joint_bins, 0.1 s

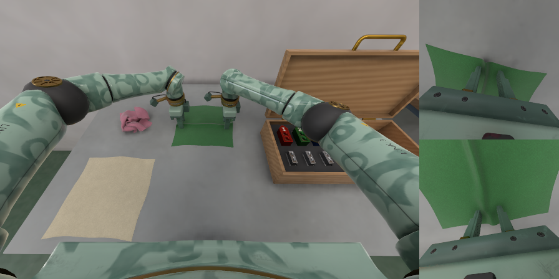R joints 81 10 -81 57 104 -103 -12, 594 -76 13, 0 0 -100, 100 1 0, 34. L joints 94 17 -105 61 -112 86 -70, 598 129 13, 0 -1 -100, 100 -1 0, 35. Torso joints 286. Base. Head 0 54. Camera 158 0 491, 58 0 -81, 0 -100 0

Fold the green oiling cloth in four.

128 128 128 128 128 128 128 71 128 128 128 127 128 129 127 74 128 128 128 128 128 128
